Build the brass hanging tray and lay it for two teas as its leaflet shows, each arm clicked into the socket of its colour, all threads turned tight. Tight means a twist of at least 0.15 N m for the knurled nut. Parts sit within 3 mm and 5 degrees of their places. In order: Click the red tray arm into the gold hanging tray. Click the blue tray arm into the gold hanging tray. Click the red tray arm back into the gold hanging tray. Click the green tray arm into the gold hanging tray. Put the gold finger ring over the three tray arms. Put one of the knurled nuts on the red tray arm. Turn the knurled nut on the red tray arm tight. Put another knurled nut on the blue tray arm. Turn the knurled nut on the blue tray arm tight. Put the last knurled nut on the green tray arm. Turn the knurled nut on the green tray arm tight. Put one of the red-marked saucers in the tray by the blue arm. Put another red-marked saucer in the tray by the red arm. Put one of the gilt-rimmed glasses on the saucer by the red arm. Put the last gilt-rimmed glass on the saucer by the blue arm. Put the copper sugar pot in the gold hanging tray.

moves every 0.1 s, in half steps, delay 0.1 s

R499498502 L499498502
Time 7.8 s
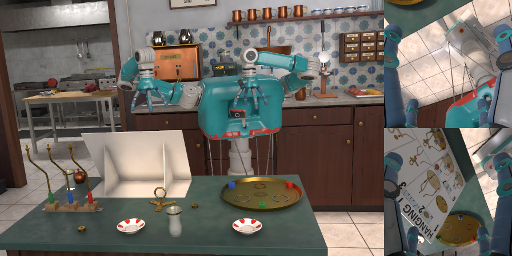C512 R451557632500600500598500519126t500427623i572500623m500572623r428500623e420530691 L561564645500600500402500481126t500573623i573500623m500427623r427500623e629529660

R500492503 L499492502
R500480503e500486500 L500480503e500480503
R500466503e498472499 L500466503e502462504
R500454503e498464496 L500454503e502450507
R499446502e499470489 L500446503e499448507
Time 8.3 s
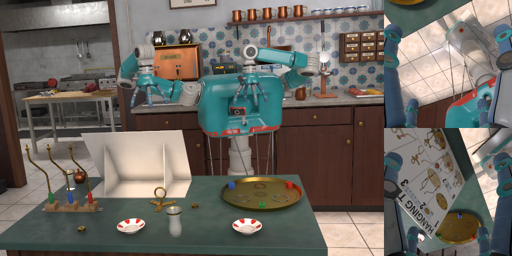C512 R452552632500600500598500519126t500427623i572500623m500572623r428500623e420527691 L561559645500600500402500481126t500573623i573500623m500427623r427500623e629524661

R500446500e499472489 L500444500e499450507
R502454501e499470492 L500452500e499456504
R500458503e498466496 L499458502e500458503
R499456502e498462499 L500458503e500456503
R500454500e500460497 L500456503e500454503
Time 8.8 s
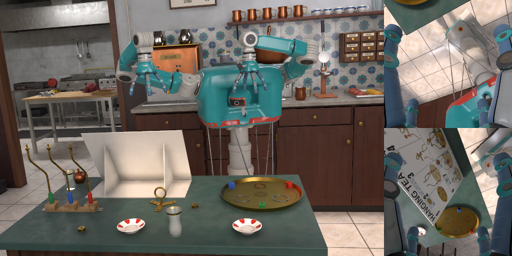C512 R451539632500600500598500519126t500427623i572500623m500572623r428500623e420519689 L560546645500600500402500481126t500573623i573500623m500427623r427500623e629511663

R500452500e500462497 L500454500e499454504
R500458500e500464497 L500458500e500458503
R500464500e499464502 L499462502e502460501
R500472503e498460509 L499472502e503464500
R500482503e499474507 L500484503
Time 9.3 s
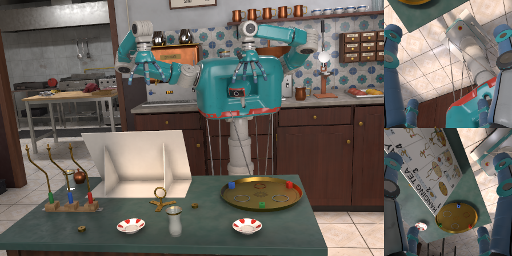C512 R451528632500600500598500519126t500427623i572500623m500572623r428500623e420509688 L560536645500600500402500481126t500573623i573500623m500427623r427500623e629500664

hold
R500498500 L500498500
hold
hold
hold
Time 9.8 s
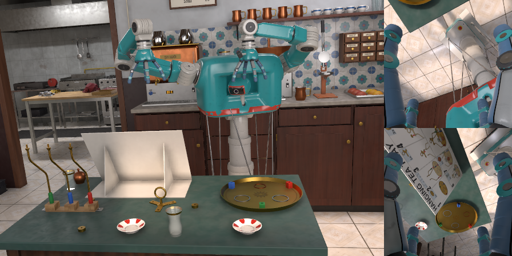C512 R451528632500600500598500519126t500427623i572500623m500572623r428500623e419505689 L561535645500600501402500481126t500573623i573500623m500427623r427500623e629497664

B500500497
B501500491
B502500483
B503500474
R498496506 B504499467
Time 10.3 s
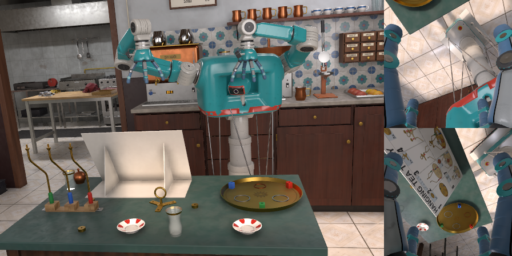C512 R449527634500600500599500516126t500427623i572500623m500572623r428500623e419505691 L558535644500600501401500484126t500573623i573500623m500427623r427500623e628497662

B505498461
B505496455
L498498499 B506495450
R499498504 B508494445
B508492444
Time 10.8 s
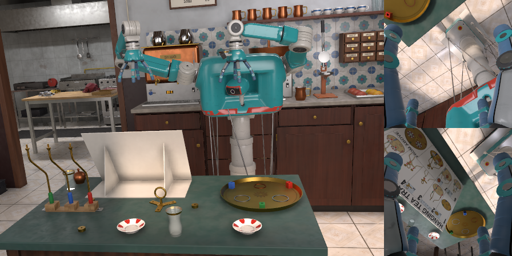C512 R435527652500600500600500499126t500427623i572500623m500572623r428500623e416505712 L545535643500600500400500501126t500573623i573500623m500427623r427500623e617497649

B508490441
B508488437
B509486435
L499498502 B509483434
B509481434
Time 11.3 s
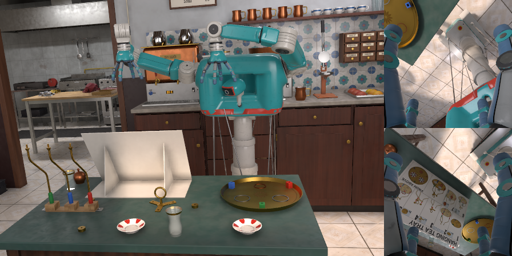C512 R420527683500600500596500472126t500427623i572500623m500572623r428500623e418505745 L523535645500600500404500528126t500573623i573500623m500427623r427500623e595497631

B510479435
R500496503 B511476436
B511474435
B512472435
B514469437
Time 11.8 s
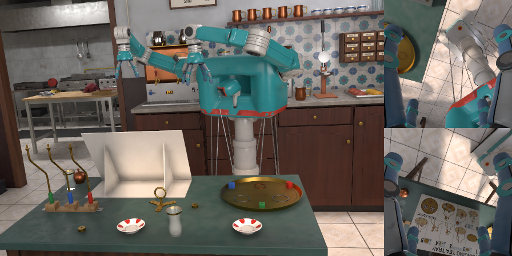C512 R414527722500600500583500444126t500427623i572500623m500572623r428500623e431505782 L500535654501600500418500557126t500573623i573500623m500427623r427500623e565497619

B515467439
B515466439
B515464442
B514462448
L500498500 B513460453
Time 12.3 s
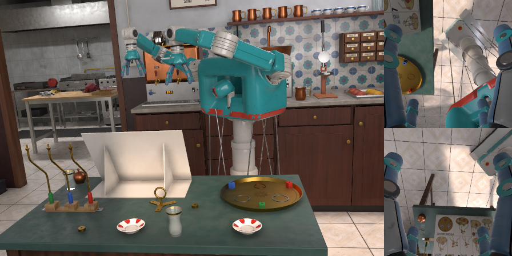C512 R418527757500600500563500422126t500427623i572500623m500572623r428500623e452505810 L481535667500600500437500578126t500573623i573500623m500427623r427500623e532497615

B512458456
R500498500 B511456461
B509454468
B508453475
R500498500 B506451481
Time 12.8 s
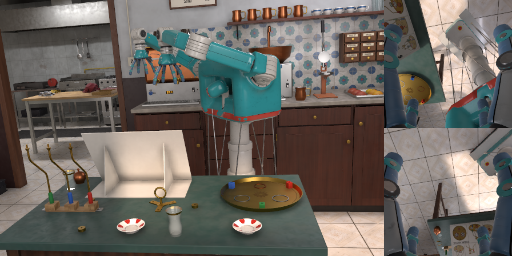C512 R427527780500600500545500411126t500427623i572500623m500572623r428500623e472505825 L469535679501600500455500590126t500573623i573500623m500427623r427500623e507497617

R498498499 B505450488
B504449496
B502448503
B500447510
B502447510
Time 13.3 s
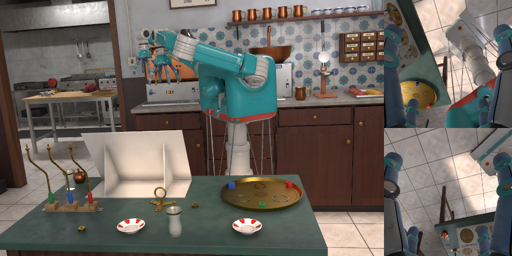C512 R430528788500600500538500407126t500427623i572500623m500572623r428500623e481505830 L464535683501600500463500593126t500573623i573500623m500427623r427500623e495497620

B510448505
B525448512
B539449518
R485502493 L487502491 B548450521
B553451521
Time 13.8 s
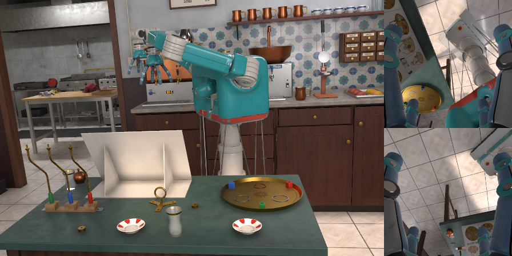C512 R420527786500600500535500406126t500427623i572500623m500572623r428500623e473505828 L451535681500600500465500594126t500573623i573500623m500427623r427500623e483497617

R504496501 B554452521
B549453522
B539453522
B526454523
B512453524
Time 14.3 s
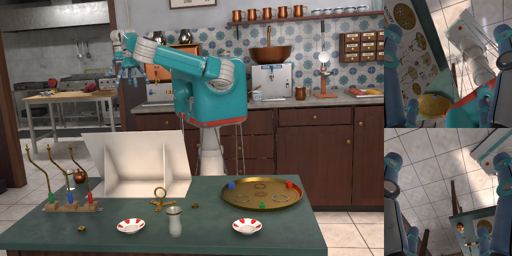C512 R395528777500600500535500406126t500427623i572500623m500572623r428500623e449505819 L426535672501600500466500594126t500573623i573500623m500427623r427500623e458497608

hold
hold
hold
hold
hold
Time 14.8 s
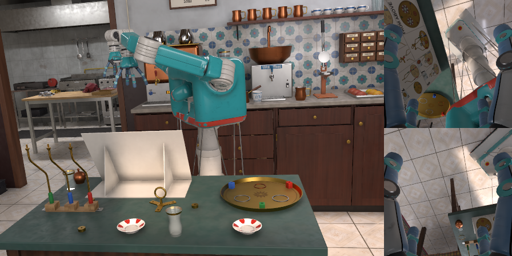C512 R390528772500600500539500408126t500427623i572500623m500572623r428500623e440505815 L426535668501600500461500592126t500573623i573500623m500427623r427500623e459497605

R504496501
hold
hold
hold
L485508487t500495500i495500500m500505500r505500500 B500500500
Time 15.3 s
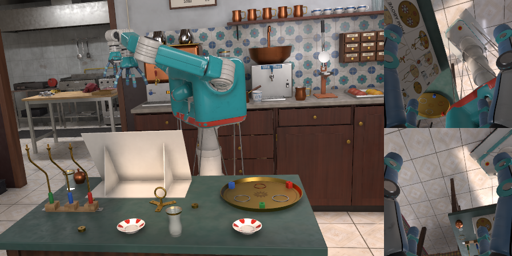C512 R391528772500600500539500408126t500427623i572500623m500572623r428500623e440505815 L426535668501600500461500592126t500573623i573500623m500427623r427500623e459497605

L471522470t500488500i488500500m500512500r512500500
L469538444498508499500t500488500i488500500m500512500r512500500
R502498501 L480548425498516499500t500490500i489500500m500511500r511500500
L498546422498526496500t500494500i489500500m500511500r511500500
L505540423497532495500t500495500i489500500m500511500r511500500
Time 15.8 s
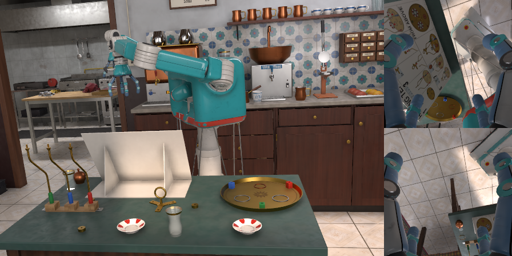C512 R390528772500600500539500408126t500427623i572500623m500572623r428500623e440505815 L420544655502600499469501595104t500559623i559500623m500441623r441500623e458503597

R498498499 L506536426494536495500t500495500i489500500m500511500r511500500e521506447
L509530431494536495500t500494500i489500500m500511500r511500500e526500448
L513522435494536495500t500493500i489500500m500511500r511500500e523506454
L518520436494538495500t500492500i488500500m500512500r512500500e521514457
L518516439494538495500t500491500i488500500m500512500r512500500e522512459
